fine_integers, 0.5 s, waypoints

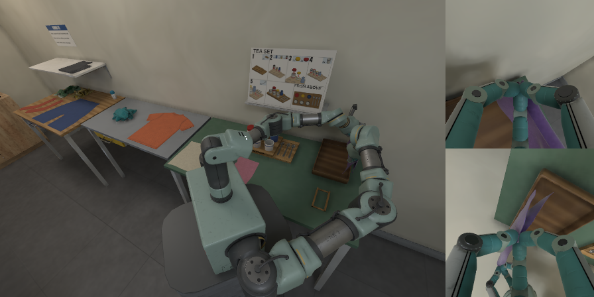R 684 97 186, 44 26 -86, -57 82 -5, 0, tips 0 -10 143, 5 4 142, -5 3 141. L 831 255 186, 79 5 -61, 50 -65 58, 0, tips 0 8 143, 6 -4 142, -4 -1 140. Base. Camera -20 -362 892, 15 74 -66, 94 -30 -13
68395,9719,18576,-7986,24916,1555,0,0,-1002,14287,488,398,14163,-520,276,14122,83126,25543,18577,23093,11073,11681,0,0,768,14282,596,-392,14216,-360,-113,13997,0,0,0

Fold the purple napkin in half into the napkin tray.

71360,10565,18449,-5452,24824,2501,2366,0,1281,12750,-2103,-1186,11734,2099,-1229,11783,87579,25001,18431,22560,10533,13105,2551,0,-1509,12652,-2110,1190,11734,2021,1183,11849,12,-9,5
